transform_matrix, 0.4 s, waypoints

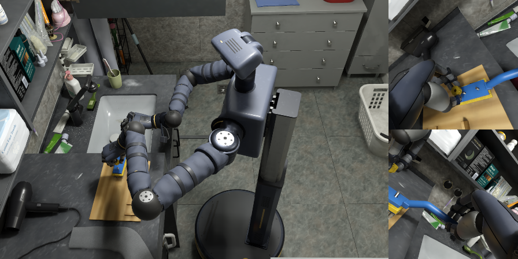R 519 116 1098, 63 14 -77, 73 23 64, 10, tips 16 34 124, 21 59 125, 4 58 125, -12 57 121, -27 57 109. L 491 274 1119, 0 -1 -100, -92 -39 0, 15, tips 15 -30 124, 24 -60 125, 6 -60 125, -10 -43 56, -22 -42 51. Base. Camera -105 980 2323, 22 -60 -77, -95 -30 -3
right matrix: -0.266 0.732 0.627 0.519 0.963 0.226 0.145 0.116 -0.036 0.642 -0.766 1.098; gripper: 0.010; thumb: 0.016 0.034 0.124; index: 0.021 0.059 0.125; middle: 0.004 0.058 0.125; ring: -0.012 0.057 0.121; little: -0.027 0.057 0.109
left matrix: 0.388 -0.922 0.002 0.491 -0.922 -0.388 -0.006 0.274 0.006 0.001 -1.000 1.119; gripper: 0.015; thumb: 0.015 -0.030 0.124; index: 0.024 -0.060 0.125; middle: 0.006 -0.060 0.125; ring: -0.010 -0.043 0.056; little: -0.022 -0.042 0.051
base: 0.000 0.000 0.000

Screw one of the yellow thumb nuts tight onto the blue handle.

right matrix: -0.267 0.736 0.622 0.518 0.963 0.219 0.154 0.117 -0.023 0.641 -0.767 1.098; gripper: 0.000; thumb: 0.015 0.048 0.119; index: 0.020 0.053 0.123; middle: 0.005 0.051 0.121; ring: -0.013 0.055 0.121
left matrix: 0.396 -0.918 -0.003 0.491 -0.918 -0.396 -0.001 0.276 0.000 0.003 -1.000 1.102; gripper: 0.000; thumb: 0.017 -0.040 0.122; index: 0.023 -0.054 0.124; middle: 0.006 -0.059 0.124; little: -0.021 -0.040 0.052
